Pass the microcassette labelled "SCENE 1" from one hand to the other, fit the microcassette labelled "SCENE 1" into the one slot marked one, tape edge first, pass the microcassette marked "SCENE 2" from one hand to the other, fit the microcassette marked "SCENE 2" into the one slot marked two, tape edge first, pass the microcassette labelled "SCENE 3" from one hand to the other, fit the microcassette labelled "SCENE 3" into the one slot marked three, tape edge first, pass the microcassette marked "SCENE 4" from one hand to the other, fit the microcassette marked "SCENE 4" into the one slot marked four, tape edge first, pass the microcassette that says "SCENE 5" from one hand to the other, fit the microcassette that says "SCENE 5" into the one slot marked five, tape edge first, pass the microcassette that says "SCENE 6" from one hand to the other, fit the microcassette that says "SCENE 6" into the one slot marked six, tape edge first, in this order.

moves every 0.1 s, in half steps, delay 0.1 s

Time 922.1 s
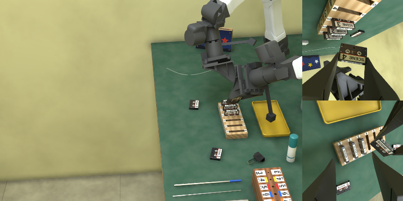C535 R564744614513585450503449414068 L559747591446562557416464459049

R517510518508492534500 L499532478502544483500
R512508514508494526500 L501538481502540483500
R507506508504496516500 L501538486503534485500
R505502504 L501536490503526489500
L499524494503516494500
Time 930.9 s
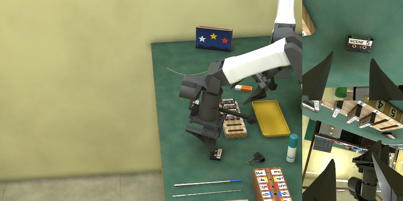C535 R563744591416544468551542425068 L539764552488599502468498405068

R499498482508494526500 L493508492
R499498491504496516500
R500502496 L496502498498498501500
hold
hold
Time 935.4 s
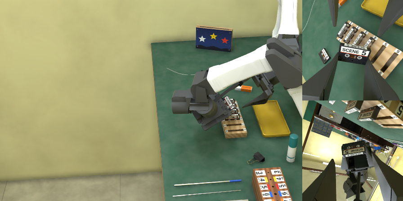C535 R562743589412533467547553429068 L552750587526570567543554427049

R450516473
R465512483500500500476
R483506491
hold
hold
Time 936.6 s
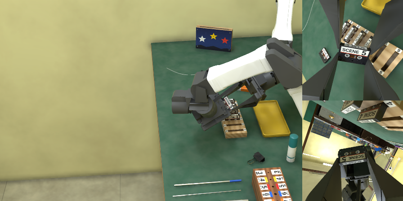C535 R554745585411533468546553429049 L552750587526570567542554427053

hold
hold
R498500497501494497500 L499486491500502504500
R500500500502486492500 L491472468498506513500
R504500502505478485500 L488462447497514523500
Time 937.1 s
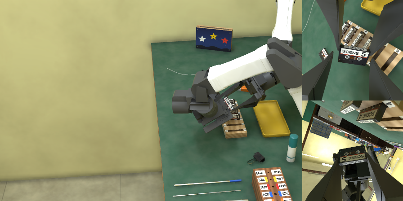C535 R554746585413535465549552430049 L552748585525571566540554426068

R509498504508470482500 L488460431496518532500
R509496499507466480500 L497466423495522535500
R510496497506464478500 L505474424493524536500
R510498497505462476500 L507478424493524536500
R510498497507462475500 L508478426494524538500
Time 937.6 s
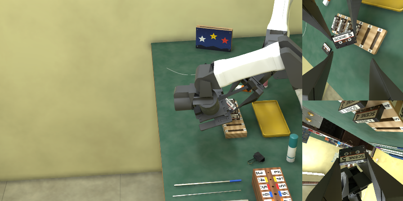C535 R556745584430549447572546448049 L551742570517578560515558420068

R510500497508462477500 L508478426494524538500
R511502496508462477500 L510480425494524538500
R511508496508460477500 L511482427493524536500
R510516497507460475500 L511484427493524536500
R508520498505462476500 L509486435494520533500
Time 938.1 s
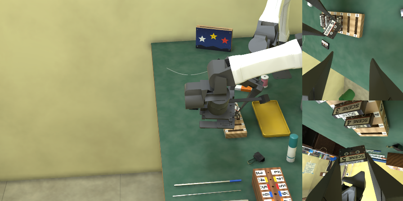C535 R558748584458563434590534474049 L552738554504584555484555418068

R508530498506464478500 L507488448497516527500
R508538498507468480500 L507492464498512517500
R506542499506474483500
R504534500505482488500
R503518501503490494500 L504498495498500501500
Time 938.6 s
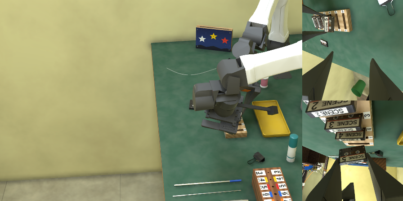C535 R560755583482569430598521496049 L553737547498584554470551419068

R500506500
L503500498
L503500498
R497506499
R500516500503500501500
R503518501507500500500
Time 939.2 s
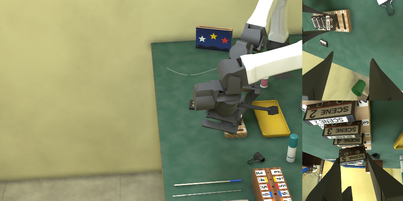C535 R561756583484570430598520498049 L553737547498585553470550419068

R503512505513500502500
R505506501521500500500
R506504499528498500500
R504506495533498497500
R501510495536498495500
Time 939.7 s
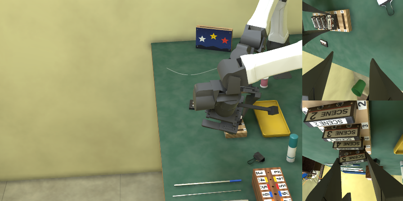C535 R561758583484578439598521500049 L553737547498585553470550419068

R499512494537498488500
R497514495537498484500
R495514496531498478500
R495518496525498474500
R494522497516498475500
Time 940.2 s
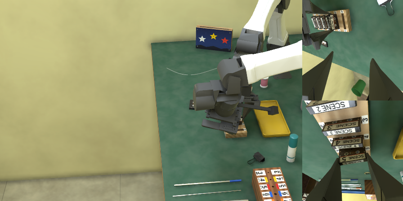C535 R560760582494591460599509506049 L553737547498585553470550419068

R494522497
R496518498504500491500
R497510499
R497508499501500497500
hold
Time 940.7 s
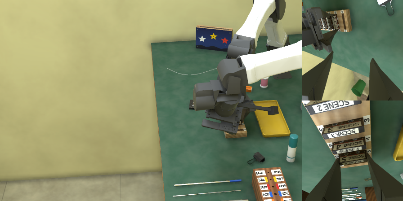C535 R560762581503593464600499506049 L553737547498585553470550419068

hold
R499510498502500499512
hold
hold
hold
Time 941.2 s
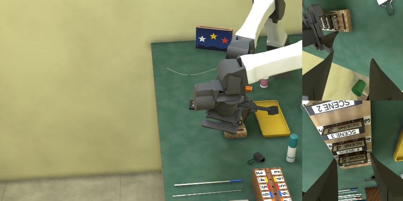C535 R560763581503593464600499506061 L553737547498585553470550419068

R497486499498500501500
R496458500
R494434506498506501500
R487422514500516500500
R480432521500526500507 L501500506499502505500
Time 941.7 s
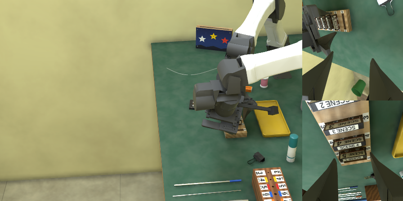C535 R559757582503593464600499505061 L553737547498585553470550419068

R472452528503536498500 L500500521497506515500
R470472531504542495500 L498502533494512526500
R469486534504544495500 L497502548494516533500
R469494534504546495500 L495502556492518539500
R469498534504546495500 L496502558492518539500
